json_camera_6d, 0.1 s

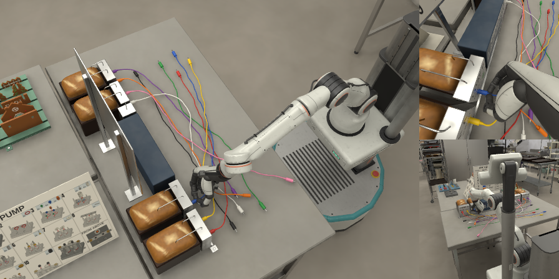R -45 232 1649, -24 88 42, -42 -48 77, 0, tips 23 55 154, 26 77 156, 9 62 93, -14 59 82, -31 58 75. Base. Camera 1583, 4 -51 -86
{"arm": {"position": [-0.045, 0.232, 1.649], "rotation": [-0.874, -0.007, -0.487, -0.424, -0.480, 0.768], "gripper": 0.000, "thumb": [0.023, 0.055, 0.154], "index": [0.026, 0.077, 0.156], "middle": [0.009, 0.062, 0.093], "ring": [-0.014, 0.059, 0.082], "little": [-0.031, 0.058, 0.075]}, "base": [0.000, 0.000, 0.000]}

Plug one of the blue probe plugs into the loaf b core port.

{"arm": {"position": [-0.050, 0.235, 1.645], "rotation": [-0.872, -0.004, -0.490, -0.429, -0.479, 0.766], "gripper": 0.000, "thumb": [0.027, 0.070, 0.146], "index": [0.029, 0.063, 0.148], "middle": [0.009, 0.063, 0.090], "ring": [-0.015, 0.060, 0.079], "little": [-0.031, 0.059, 0.073]}, "base": [0.000, 0.000, 0.000]}
